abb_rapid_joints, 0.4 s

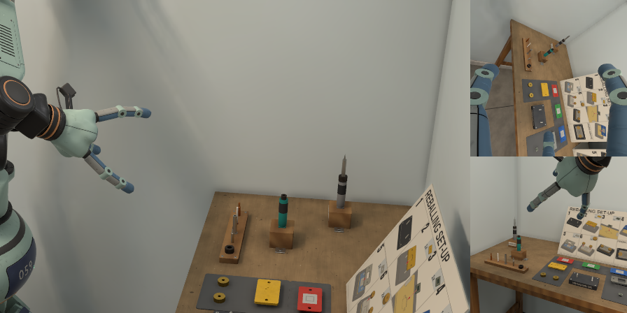R joints 57 0 116 62 88 -56, 343 -145 1160, 56 64 -54, 83 -49 28, 142, tips 0 -82 147, 71 41 147, -71 41 147. Torso joints 233. Base. Camera 731 -1300 1696, -14 90 -41, 99 16 2
MoveAbsJ [57.0,-0.2,116.4,61.8,88.5,-56.0], vmax, fine, tool0;
g_MoveTo 142.1;
Set_thumb [0.0,-81.8,146.7];
Set_index [70.7,40.7,146.7];
Set_middle [-70.7,40.7,146.8];
Set_torso [233.0];
Set_base [0.0,0.0,0.0];

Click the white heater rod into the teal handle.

MoveAbsJ [57.3,-0.7,116.9,61.7,88.8,-56.3], vmax, fine, tool0;
Set_base [71.0,-44.3,0.0];
